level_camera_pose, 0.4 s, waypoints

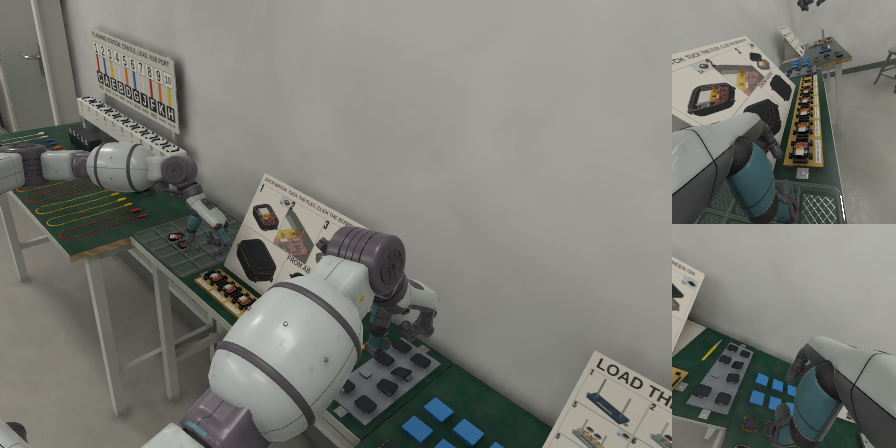R 151 590 654, -1 100 1, 84 0 55, 22, tips 24 29 133, 25 87 135, 8 55 93. L -311 814 1239, -6 97 -22, -95 0 30, 23, tips 24 -28 133, 25 -89 136, 9 -54 92. Base. Camera 868, 4 49 87, 100 -8 0
R538648414499600501584500555022t500500500i500500500m500500500 L422704560494597478405500530023t500500500i500500500m500500500 B500500500

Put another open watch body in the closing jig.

R538648414499600501584501555022m500499500 L399707587482597482427499569023m500499499
